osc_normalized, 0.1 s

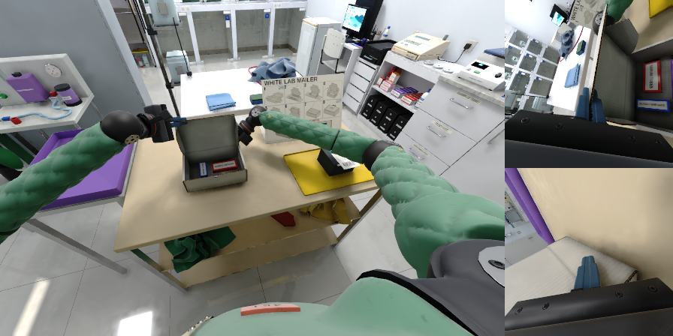R 797 -59 868, -22 78 -58, 0 -59 -81, 0. L 753 85 1068, 67 -61 -42, -53 0 -85, 2. Base. Head -14 47. Camera 141 -19 1443, 65 -16 -74, -24 -97 0

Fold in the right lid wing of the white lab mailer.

[0.002, -0.001, -0.002, 0.000, 0.000, 0.000, 1.00, 0.000, 0.000, 0.000, -0.002, 0.015, 0.000, 0.45, 0.000, 0.000, 0.000, 0.000, 0.000]
